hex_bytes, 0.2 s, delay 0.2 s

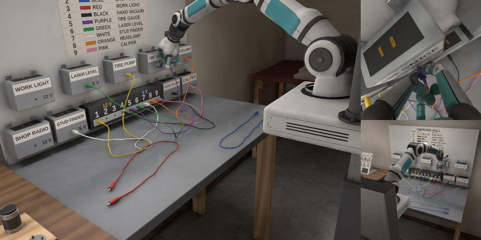R -109 283 1503, -44 83 35, 65 57 -51, 39, tips 0 28 99, 11 1 144, 16 22 109, -16 22 108, -14 1 146. Base. Camera 526, -2 36 93, 100 5 0

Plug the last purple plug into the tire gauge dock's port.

80481681D800800800C10800800800800800800800800800800800800800800800800800800
